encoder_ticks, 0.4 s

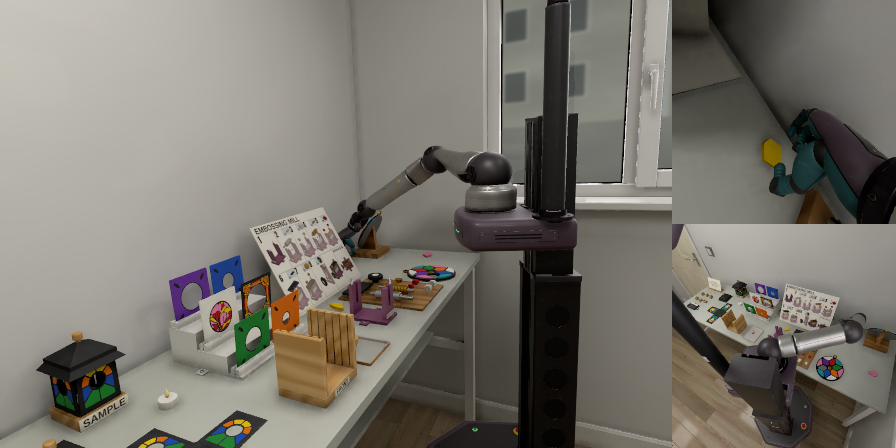R joints 69 85 46 57 141 -21 137, 570 -469 29, 0 -17 -98, 100 0 0, 28, tips 16 17 107, 16 77 107, 6 44 74, -10 40 66, -21 40 59. Torso joints 775. Base. Camera 277 1243 485, 18 -97 -18, -98 -17 -6
2838,3016,2575,2694,3653,1805,3608,28,16,17,107,16,77,107,6,44,74,-10,40,66,-21,40,59,775,0,0,2048

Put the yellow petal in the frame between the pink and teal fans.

2833,3052,2575,2673,3646,1820,3594,28,15,17,108,16,77,107,6,43,73,-10,40,65,-22,40,58,775,0,0,2048
